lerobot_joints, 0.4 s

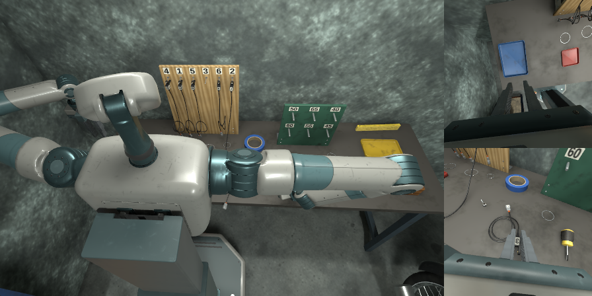R joints 60 86 -136 125 -52 -37 119, 340 -427 42, 66 22 -72, 32 -95 0, 14. L joints 120 76 -122 135 93 -83 56, 403 387 308, 0 0 -100, 0 -100 0, 30. Torso joints 840. Base. Camera -282 -230 1131, 60 7 -80, 6 -100 -5
{"right_j1.pos": 60.3, "right_j2.pos": 85.6, "right_j3.pos": -136.3, "right_j4.pos": 124.9, "right_j5.pos": -52.4, "right_j6.pos": -37.3, "right_j7.pos": 118.7, "right_grip.pos": 11, "left_j1.pos": 120.3, "left_j2.pos": 76.4, "left_j3.pos": -122.1, "left_j4.pos": 135.2, "left_j5.pos": 93.0, "left_j6.pos": -83.4, "left_j7.pos": 56.5, "left_grip.pos": 24, "t1.pos": 839.7, "forward.pos": 0.0, "left.pos": 0.0, "turn_left.pos": 0.0}

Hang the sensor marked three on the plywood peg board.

{"right_j1.pos": 69.5, "right_j2.pos": 90.1, "right_j3.pos": -129.6, "right_j4.pos": 132.0, "right_j5.pos": -9.0, "right_j6.pos": -32.7, "right_j7.pos": 86.8, "right_grip.pos": 0, "left_j1.pos": 120.3, "left_j2.pos": 76.3, "left_j3.pos": -122.1, "left_j4.pos": 135.1, "left_j5.pos": 93.0, "left_j6.pos": -83.4, "left_j7.pos": 56.4, "left_grip.pos": 24, "t1.pos": 839.6, "forward.pos": 0.0, "left.pos": 0.1, "turn_left.pos": 0.0}
